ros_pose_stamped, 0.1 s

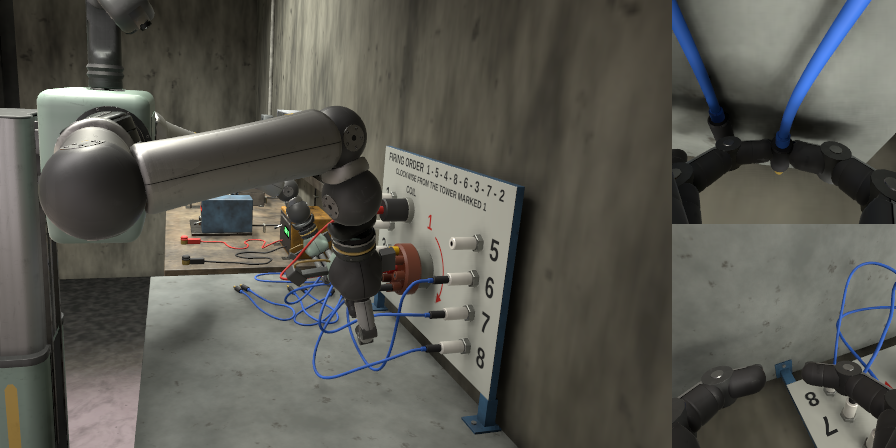R 442 -428 257, 21 34 -92, -1 94 35, 24, tips 0 -22 128, 23 103 129, 0 20 131, -23 103 129. L 667 501 14, 48 -13 -87, 10 99 -9, 9, tips 0 12 127, 23 -95 136, 0 -14 130, -23 -84 142. Base. Camera 175 -1183 602, 28 93 -23, 96 -27 6
right_pose: {position: {x: 0.4423, y: -0.4278, z: 0.2565}, orientation: {x: 0.013, y: 0.979, z: 0.176, w: 0.104}}
right_gripper: {position: 0.0240}
right_thumb: {thumb_x: 0.0000, thumb_y: -0.0218, thumb_z: 0.1285}
right_index: {index_x: 0.0230, index_y: 0.1029, index_z: 0.1287}
right_middle: {middle_x: 0.0000, middle_y: 0.0199, middle_z: 0.1306}
right_ring: {ring_x: -0.0230, ring_y: 0.1028, ring_z: 0.1289}
left_pose: {position: {x: 0.6670, y: 0.5013, z: 0.0144}, orientation: {x: 0.036, y: 0.966, z: -0.057, w: 0.251}}
left_gripper: {position: 0.0086}
left_thumb: {thumb_x: 0.0000, thumb_y: 0.0121, thumb_z: 0.1274}
left_index: {index_x: 0.0230, index_y: -0.0952, index_z: 0.1355}
left_middle: {middle_x: 0.0000, middle_y: -0.0142, middle_z: 0.1298}
left_ring: {ring_x: -0.0230, ring_y: -0.0837, ring_z: 0.1424}
base: {forward: 0.0000, left: 0.0000, turn_left: 0.000}

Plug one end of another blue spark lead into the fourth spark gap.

right_pose: {position: {x: 0.4418, y: -0.4275, z: 0.2570}, orientation: {x: 0.013, y: 0.979, z: 0.176, w: 0.105}}
right_thumb: {thumb_x: 0.0000, thumb_y: -0.0217, thumb_z: 0.1285}
right_index: {index_x: 0.0230, index_y: 0.1038, index_z: 0.1285}
right_middle: {middle_x: 0.0000, middle_y: 0.0203, middle_z: 0.1308}
right_ring: {ring_x: -0.0230, ring_y: 0.1028, ring_z: 0.1290}
left_pose: {position: {x: 0.6622, y: 0.4975, z: 0.0631}, orientation: {x: 0.037, y: 0.966, z: -0.055, w: 0.250}}
left_gripper: {position: 0.0000}
left_thumb: {thumb_x: 0.0000, thumb_y: -0.0019, thumb_z: 0.1184}
left_index: {index_x: 0.0230, index_y: -0.0882, index_z: 0.1406}
left_middle: {middle_x: 0.0000, middle_y: 0.0098, middle_z: 0.1138}
left_ring: {ring_x: -0.0230, ring_y: -0.0787, ring_z: 0.1454}
base: {forward: 0.0002, left: 0.0001, turn_left: 0.000}
